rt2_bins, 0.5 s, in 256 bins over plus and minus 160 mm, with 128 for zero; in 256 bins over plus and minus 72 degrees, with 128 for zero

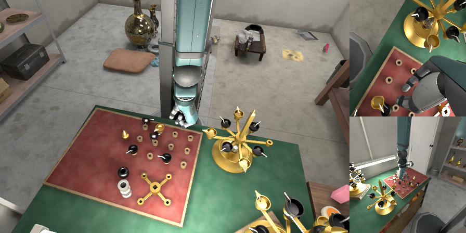R 415 122 145, -9 -60 -80, 12 79 -60, 4, tips 15 33 124, 16 61 125, 6 44 74. Base. Camera 844 251 700, -61 -19 -77, -33 94 3

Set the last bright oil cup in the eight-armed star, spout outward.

0 122 96 82 128 128 110 244 128 128 128 128 128 128 128 128 128 128 128 128
